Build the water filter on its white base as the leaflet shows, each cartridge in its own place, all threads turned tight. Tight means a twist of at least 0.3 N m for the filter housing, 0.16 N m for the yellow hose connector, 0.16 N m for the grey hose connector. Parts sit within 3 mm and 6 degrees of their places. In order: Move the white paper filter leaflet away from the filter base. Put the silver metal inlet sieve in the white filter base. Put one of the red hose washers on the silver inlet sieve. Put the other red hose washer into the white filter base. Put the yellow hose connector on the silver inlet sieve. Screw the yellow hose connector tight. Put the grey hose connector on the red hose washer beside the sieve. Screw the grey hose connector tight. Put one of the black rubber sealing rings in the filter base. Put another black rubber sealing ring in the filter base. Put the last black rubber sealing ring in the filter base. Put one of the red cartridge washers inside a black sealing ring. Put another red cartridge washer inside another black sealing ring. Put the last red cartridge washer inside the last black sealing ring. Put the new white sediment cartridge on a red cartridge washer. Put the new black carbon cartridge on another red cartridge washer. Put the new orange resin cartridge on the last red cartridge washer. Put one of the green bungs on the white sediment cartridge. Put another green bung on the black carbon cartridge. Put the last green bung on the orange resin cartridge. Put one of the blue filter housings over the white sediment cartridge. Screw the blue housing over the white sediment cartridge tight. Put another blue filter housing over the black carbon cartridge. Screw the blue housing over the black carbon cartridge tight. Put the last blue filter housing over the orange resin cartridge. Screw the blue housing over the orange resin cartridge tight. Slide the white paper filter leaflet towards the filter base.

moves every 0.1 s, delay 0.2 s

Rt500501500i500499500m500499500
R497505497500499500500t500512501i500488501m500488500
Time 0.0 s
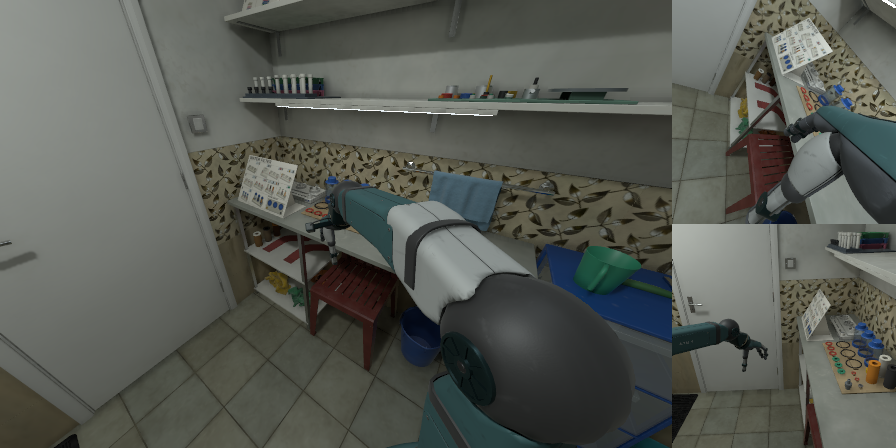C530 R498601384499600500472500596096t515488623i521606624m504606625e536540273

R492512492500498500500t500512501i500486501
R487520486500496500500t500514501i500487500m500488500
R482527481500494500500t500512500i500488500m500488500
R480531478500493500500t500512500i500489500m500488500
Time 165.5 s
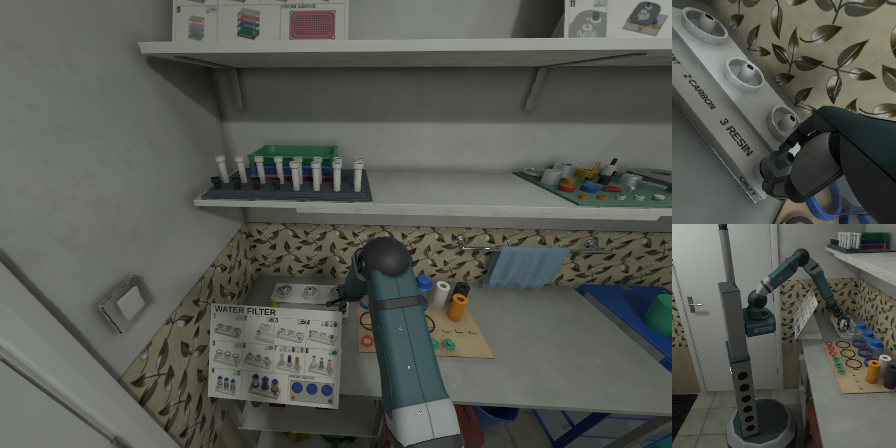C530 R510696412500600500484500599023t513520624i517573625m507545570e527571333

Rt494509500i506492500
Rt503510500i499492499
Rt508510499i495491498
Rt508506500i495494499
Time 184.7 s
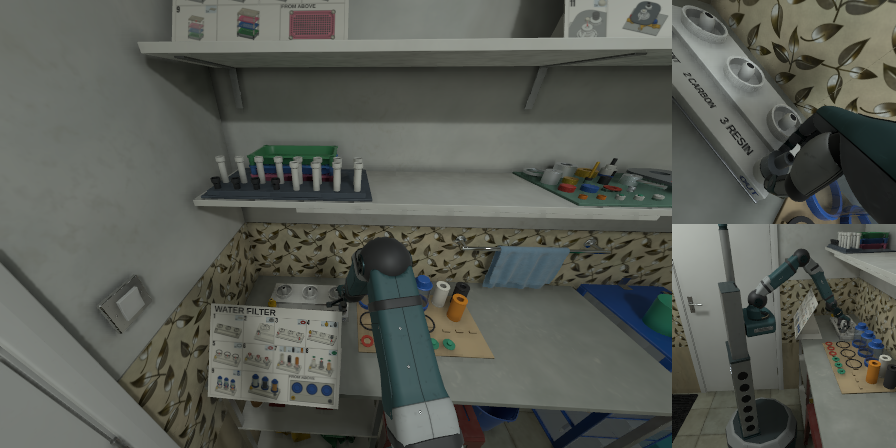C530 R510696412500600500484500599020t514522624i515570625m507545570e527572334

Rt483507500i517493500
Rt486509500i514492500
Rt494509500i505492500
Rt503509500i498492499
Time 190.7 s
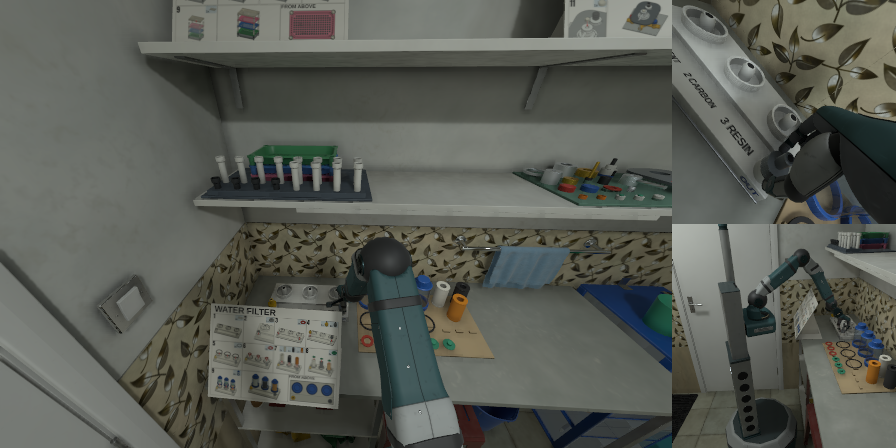C530 R510696412500600500484500599023t514521624i517573625m507545570e527572334

Rt493509500i507491500
Rt501509500i499492499
Rt507509499i495491498
Rt508506500i495493499
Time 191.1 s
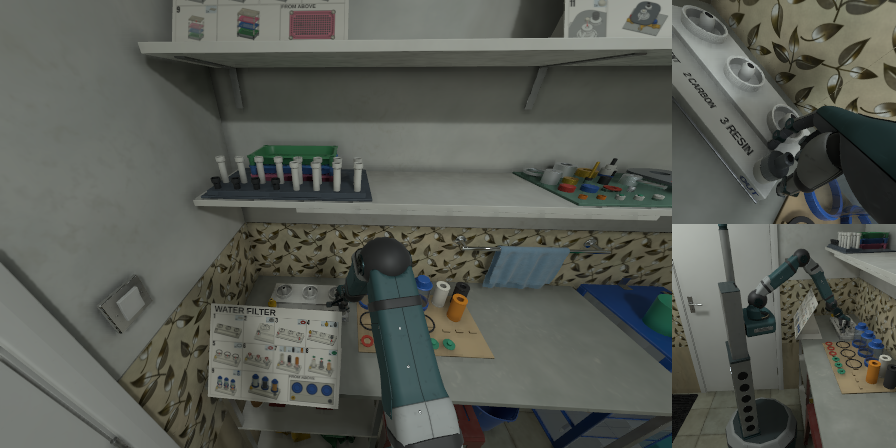C530 R510696412500600500484500599012t495528624i534564626m507545570e527572334

Ri495495499
R500500500t508503500i495496499
Rt509503500i494497498
Rt511502499i493497498
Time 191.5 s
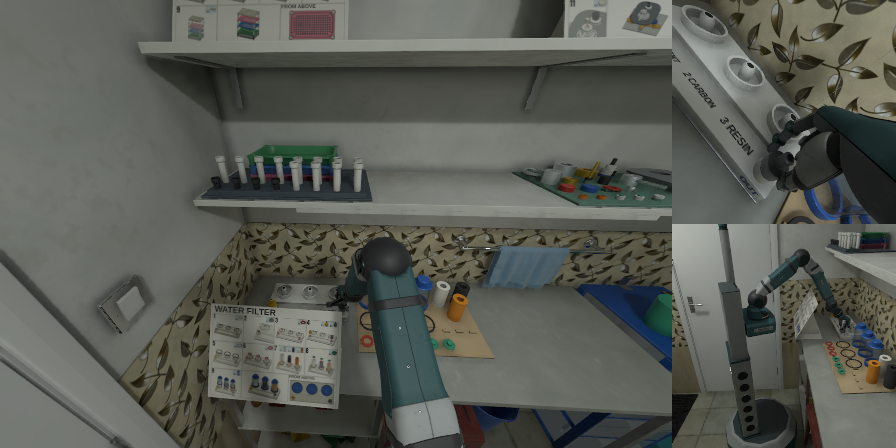C530 R510696412500600500484500599006t498532624i531561626m507545570e527572334

Rt513502499i492498498
Rt515503499i492497498
Rt515504500i492496499
Rt515505500i494495499
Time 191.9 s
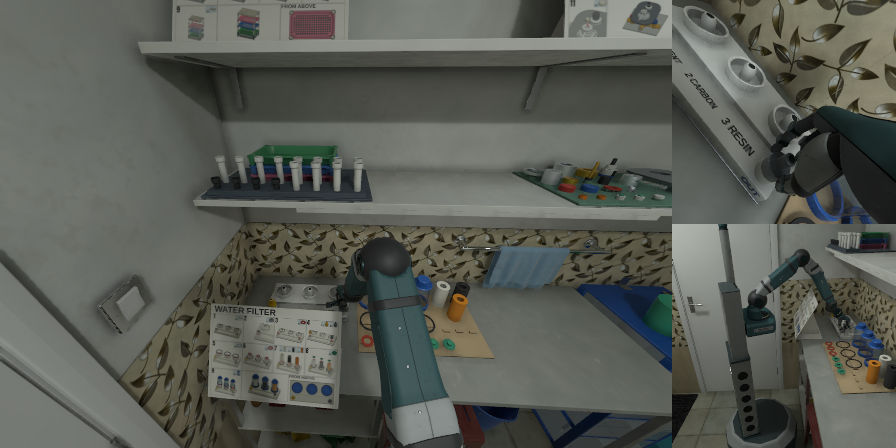C530 R510696412500600500484500599011t500528623i525564625m507545570e526572334

Rt510507499
Rt508504499i498497498
Rt507498500i499502499
Rt506495500i499505500
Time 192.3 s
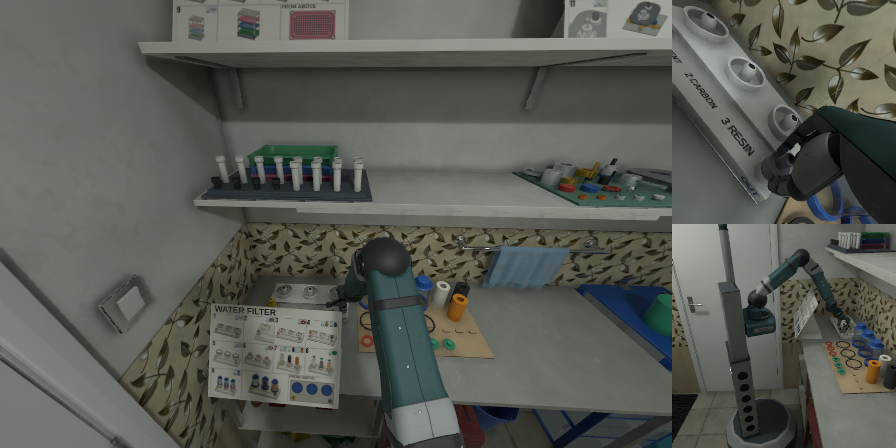C530 R510696412500600500484500599017t508525624i516568626m507545570e527572334

hold
hold
hold
hold
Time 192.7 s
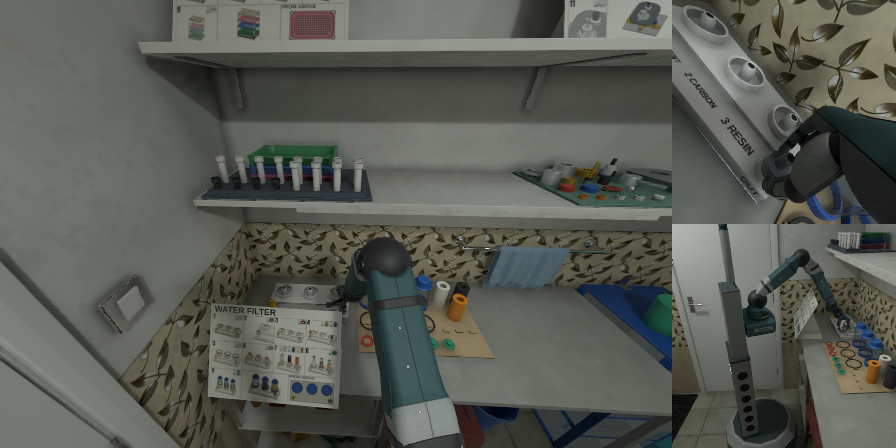C530 R510696412500600500484500599023t515520624i515572625m507545570e527572334

hold
Rm500500502
Rt500500501i500501500
Rm500500502
R500500500501497498500m500500502
R500500500501492495500
R499500499501490493500
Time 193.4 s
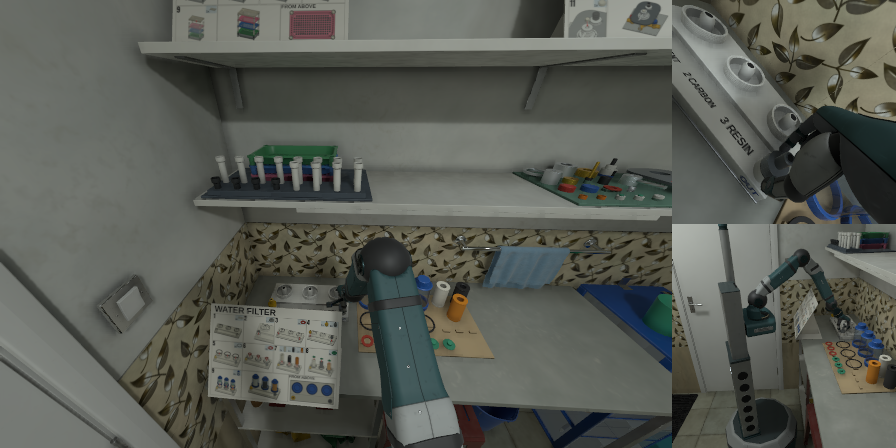C530 R510696412500600500484500599025t515519625i515574625m507545572e527572334

R499500499502489492500m500499501
R499500499503488492500
R498500499503488492500
R498500499502492495500m499499501
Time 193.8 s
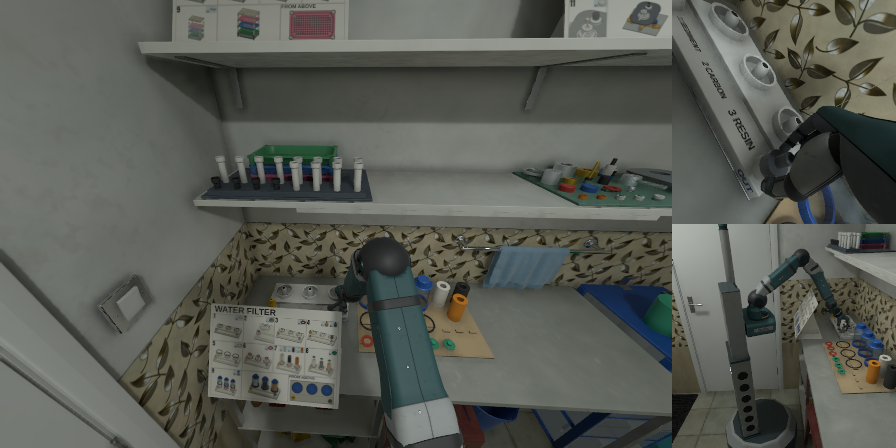C530 R510696412511599504468500595024t515520625i515574625m507544573e526572334

R499500500501497498500
hold
Rt500502500i500498500
Rt500506500i500495500
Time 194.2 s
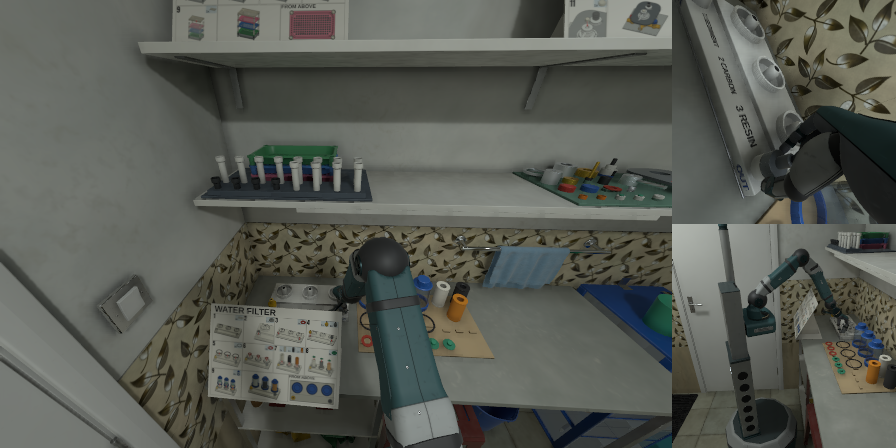C530 R510696412517598508459500591024t515520625i515574625m506543574e525572333

Ri500495500
Rt500506500i500494500
Rt500501500i500494500
Rt500506499i500495499
Rt501514496i502488496m500500498
Rt502522494i503481494m501500497
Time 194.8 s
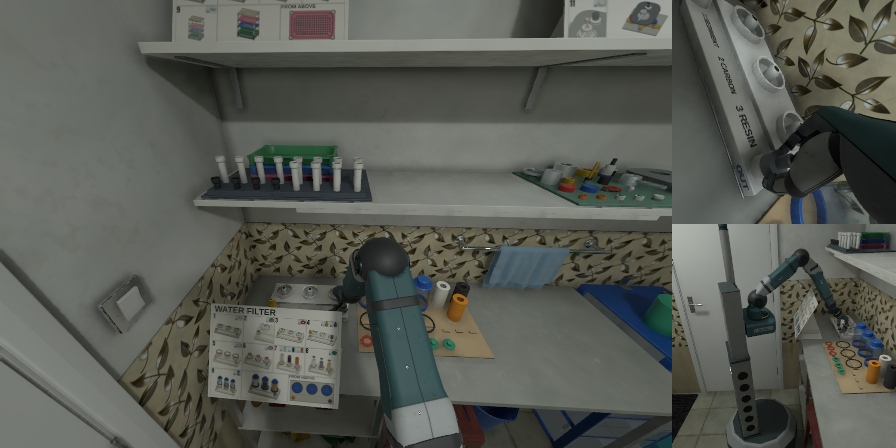C530 R510696412517598508460500591017t515523625i515569626m506543574e525572333

Rt502523493i503480494m501500497
Rm500500497
R500499500i502480494m500500497
Rm500500497
Rm500500497
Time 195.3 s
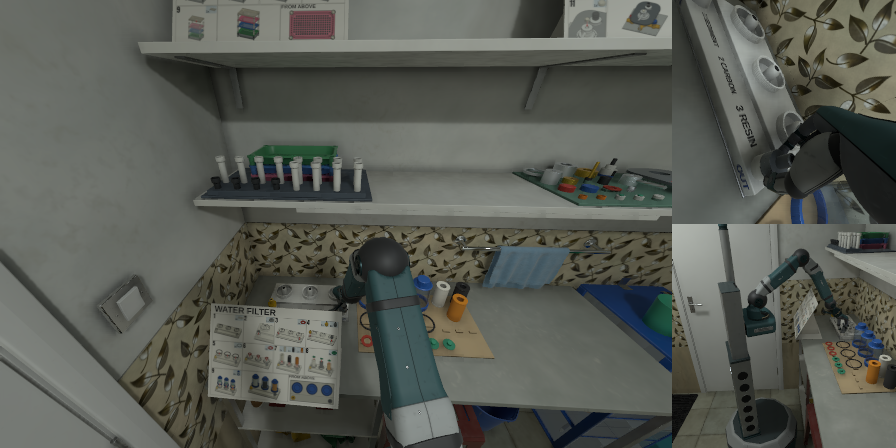C530 R510697411517598508460500591015t515526624i516568625m506543570e525572334

R500499500499503502500
R501499501497509506500m500500497
R502499501497513509500
R503499501497515510500
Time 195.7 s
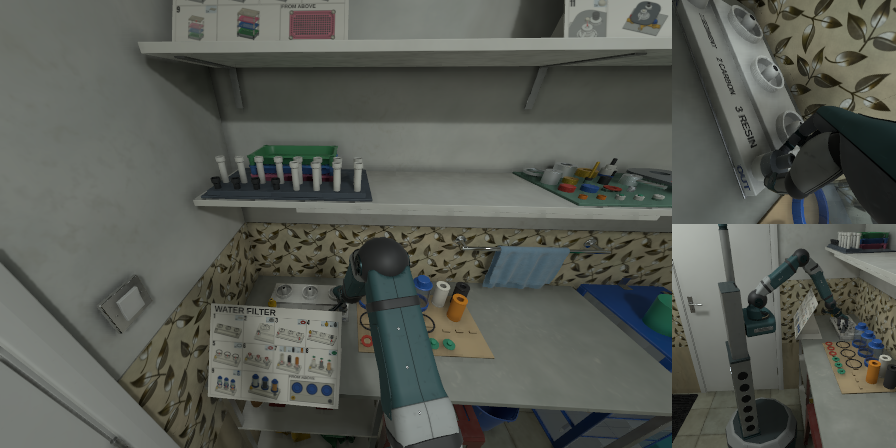C530 R510697411514599506463500593015t514526624i515568625m506543567e525572333

R503499501498515510500t506522494m500501498
R503499501498514510500
R503499501499514510500
R504499500499514510500t511522494m500501499
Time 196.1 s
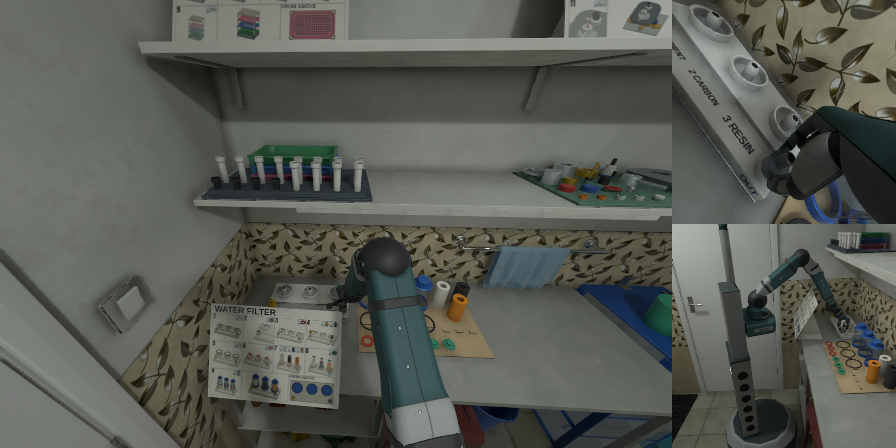C530 R510697411500600500483500599015t510526624i515568625m507544564e526572334

R504499500499515510500
R504500500500515510500
R504500499501514511500t513522494
R503500499502514511500
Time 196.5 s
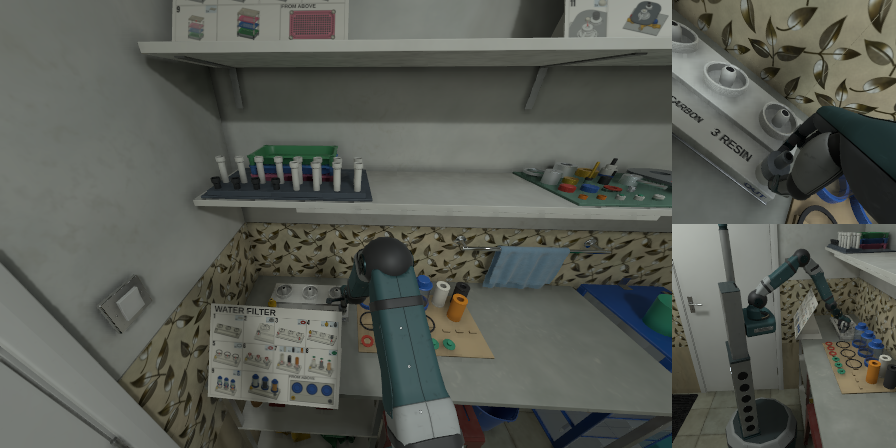C530 R510696411485599501505500600015t508526624i516567625m507545563e527572334

R503500499501510508500t514523493
R503500500500505504500t513522494i502482494
R503500500500502501500t507510498i501491498
Rt500499500i499500500
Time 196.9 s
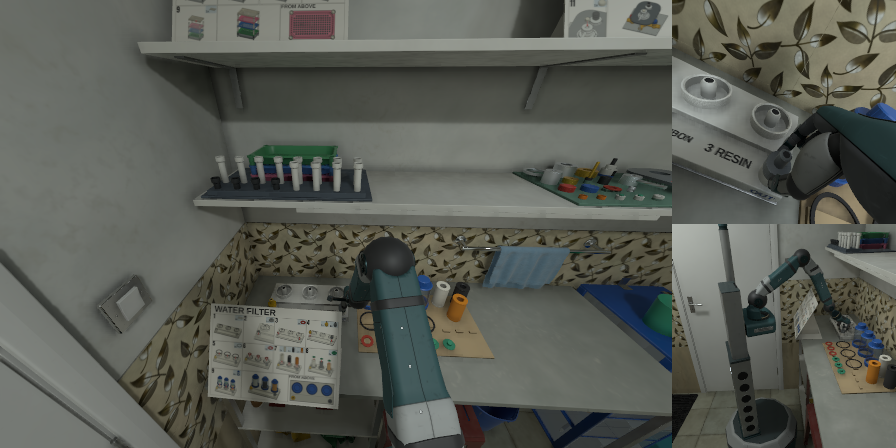C530 R510696411473596506521500598015t509526624i516568625m507545563e528572334

R502500500t500497500i500502500
Rt500496500i500504500
Rt502494500i500506500m500499503
Rt504495500m500499506
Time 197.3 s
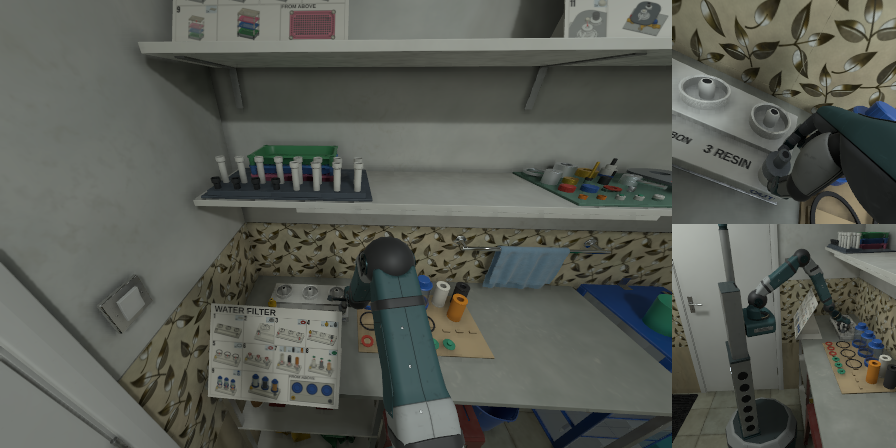C530 R510696411473596506521500598019t509523624i516570626m507545563e528572334

Rt505498501i500502500m500500506
Rm500500506
Rt503501500i500499500m500500505
Rm500499504
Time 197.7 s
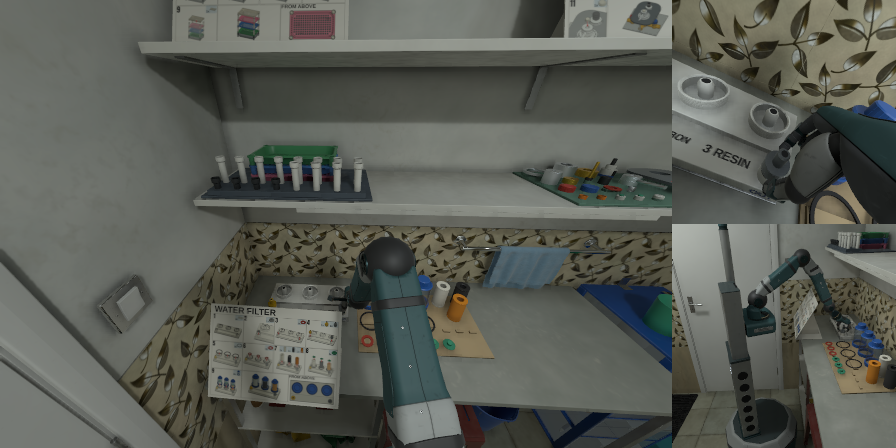C530 R511696411473596506522500598026t513519625i516575626m507544569e528572334

hold
hold
R499500501499494495500m500500501
R498499501498487490500
R497499501499484488500
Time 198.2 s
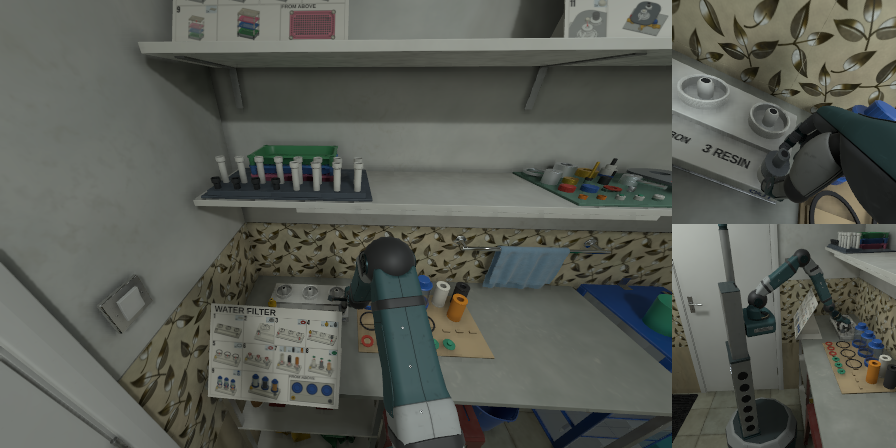C530 R511696411473596506522500598024t515520624i516574626m507543574e528572334

R497499500500484489500
R498500500500485489500
R498499501500484489500
R497500500501484489500
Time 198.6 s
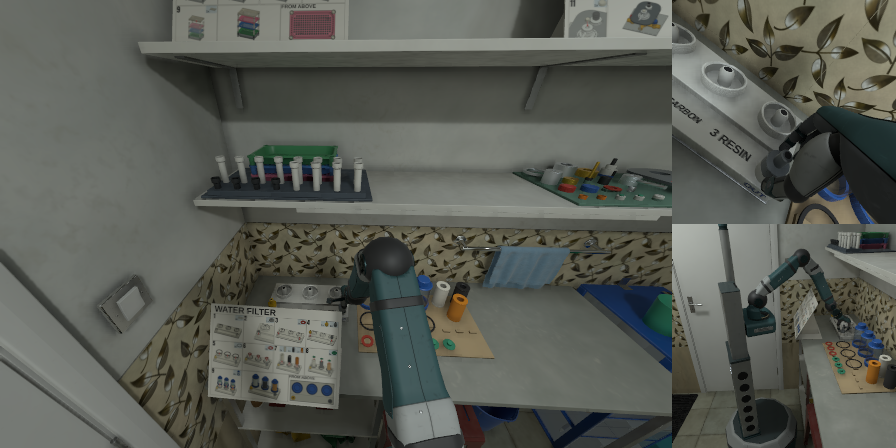C530 R510696411488599500500500600024t515520624i516574626m507543574e528572334

R497500499502484489500
R498500499503484489500
R498500500503486490500
R499500500502491494500
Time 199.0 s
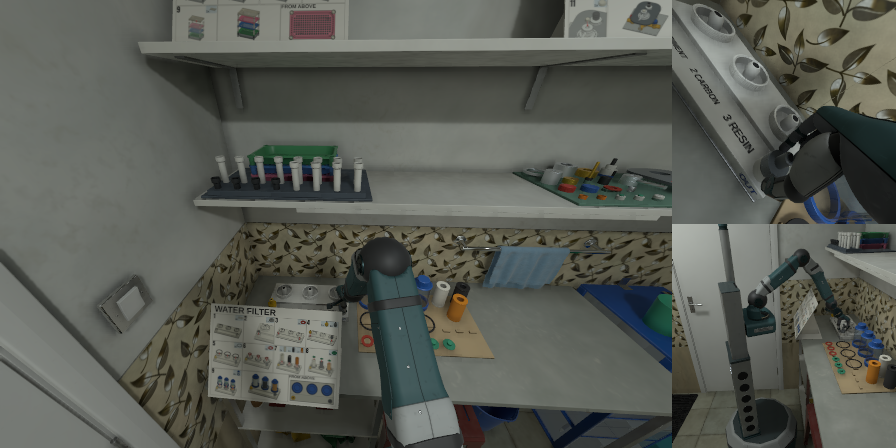C530 R510696411505600501476500597024t515520624i516574626m507543574e526572334

hold
hold
Rt500505500i499494500
hold
